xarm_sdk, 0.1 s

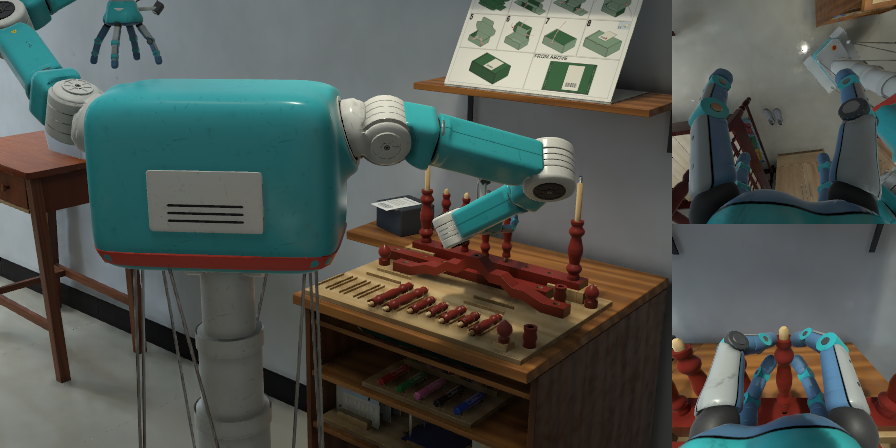R 456 -533 179, 82 -58 -2, -42 -56 -71, 26, tips 0 -19 122, 19 0 122, 0 20 122, -20 0 122. L 439 312 505, 0 0 -100, 0 -100 0, 126, tips 0 73 123, 73 0 123, 0 -73 123, -73 0 123. Base. Camera -1501 -368 746, 95 11 -30, 11 -99 -1
right.set_servo_cartesian([455.9, -533.0, 179.0, -91.7, -44.5, -124.0])
right.set_gripper_position(173)
right.move_thumb(0.0, -19.1, 122.0)
right.move_index(18.6, 0.0, 122.4)
right.move_middle(0.0, 19.9, 122.2)
right.move_ring(-20.2, 0.0, 122.3)
left.set_servo_cartesian([439.2, 311.8, 504.7, 179.9, 0.1, 0.0])
left.set_gripper_position(850)
left.move_thumb(0.0, 72.7, 123.1)
left.move_index(72.8, 0.0, 123.1)
left.move_middle(0.0, -72.8, 123.1)
left.move_ring(-72.8, 0.0, 123.1)
base.move(0.0, 0.0, 0.0)

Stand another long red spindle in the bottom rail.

right.set_servo_cartesian([456.1, -532.1, 173.7, -91.8, -44.4, -123.9])
right.set_gripper_position(71)
right.move_thumb(0.0, -12.0, 119.1)
right.move_index(6.6, -4.0, 116.5)
right.move_middle(0.0, 8.7, 117.9)
right.move_ring(-8.2, -4.0, 117.3)
